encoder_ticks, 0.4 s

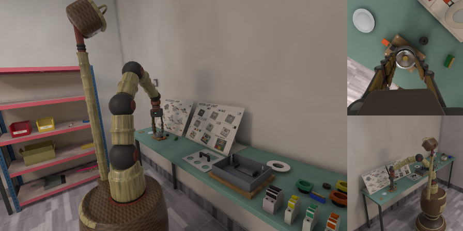R joints -44 14 24 83 0 59 5, 464 420 66, 0 0 -100, 63 -78 0, 52. Torso joints 43. Base. Camera -177 -697 484, 57 79 -23, 80 -60 -7
1546,2202,2321,2996,2047,2716,2105,52,43,0,0,2048

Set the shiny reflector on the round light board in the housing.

1546,2204,2323,2996,2047,2712,2105,50,43,0,0,2048
